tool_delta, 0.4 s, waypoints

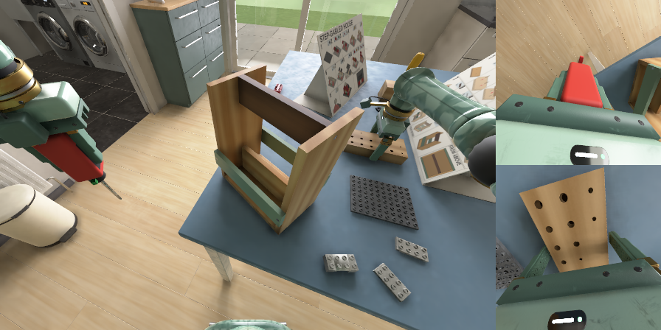R 431 446 463, 0 100 0, 34 0 94, 109. L -290 238 212, -5 100 5, 93 3 37, 42. Base. Head 0 50. Camera 467, 0 77 64, 100 0 0

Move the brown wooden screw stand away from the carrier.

R500500488499500500501 L500500499500500500490 B500500500
